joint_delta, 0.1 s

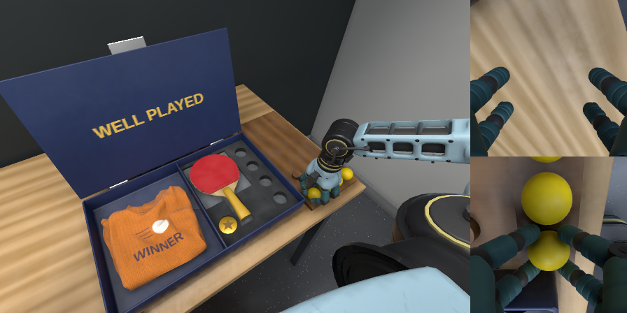R joints 68 101 -99 123 -104 63 24, 303 -423 835, 0 0 -100, -100 -1 0, 14, tips 19 -15 130, 19 15 130, -19 15 130, -19 -15 130. L joints 84 75 -80 123 91 -94 18, 396 286 991, 0 0 -100, -87 50 0, 69, tips 19 43 131, 19 -42 131, -19 -43 131, -19 43 131. Torso joints 707. Base. Head -32 49. Camera 119 -41 1404, 56 -35 -75, -52 -85 0

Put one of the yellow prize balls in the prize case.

R503504505504503506499486t500505498i500491497m500491497r500509497 L500500500500500500500501t500500500i500500500m500500500r500500500 B500500500 E501500
